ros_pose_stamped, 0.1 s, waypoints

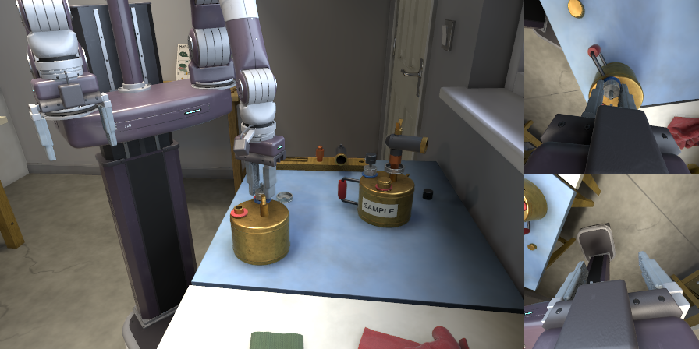R 289 -221 272, 0 0 -100, 0 -100 0, 94. L 415 85 122, -1 0 -100, 93 37 -1, 29. Base. Camera 997 -321 486, -74 52 -42, 59 80 -5
right_pose: {position: {x: 0.2890, y: -0.2208, z: 0.2721}, orientation: {x: 1.000, y: 0.000, z: 0.002, w: 0.001}}
right_gripper: {position: 0.0940}
left_pose: {position: {x: 0.4153, y: 0.0850, z: 0.1215}, orientation: {x: -0.561, y: -0.828, z: 0.002, w: 0.004}}
left_gripper: {position: 0.0292}
base: {forward: 0.0000, left: 0.0000, turn_left: 0.000}

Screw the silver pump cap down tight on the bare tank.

right_pose: {position: {x: 0.2887, y: -0.2203, z: 0.2723}, orientation: {x: 1.000, y: 0.000, z: -0.001, w: 0.001}}
left_pose: {position: {x: 0.4146, y: 0.0848, z: 0.1188}, orientation: {x: -0.759, y: -0.651, z: 0.004, w: 0.001}}
left_gripper: {position: 0.0000}
base: {forward: 0.0007, left: -0.0002, turn_left: 0.001}
